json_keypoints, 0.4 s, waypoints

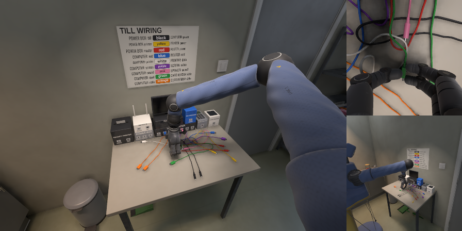R 755 -214 816, -1 4 -100, -100 -2 1, 5, tips 0 -15 158, 15 12 160, -15 11 161. Base. Head -17 32. Camera 143 -32 1500, 81 -24 -54, -29 -96 0
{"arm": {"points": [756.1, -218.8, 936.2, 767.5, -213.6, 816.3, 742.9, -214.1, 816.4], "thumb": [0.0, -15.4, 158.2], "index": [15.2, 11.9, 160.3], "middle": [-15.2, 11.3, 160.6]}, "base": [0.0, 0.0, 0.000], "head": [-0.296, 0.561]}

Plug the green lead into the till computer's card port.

{"arm": {"points": [741.1, -190.5, 964.5, 749.1, -186.0, 844.5, 729.2, -186.6, 844.8], "thumb": [0.0, -8.9, 155.1], "index": [15.2, 4.9, 157.3], "middle": [-15.2, 4.9, 157.3]}, "base": [-0.1, -0.1, 0.000]}
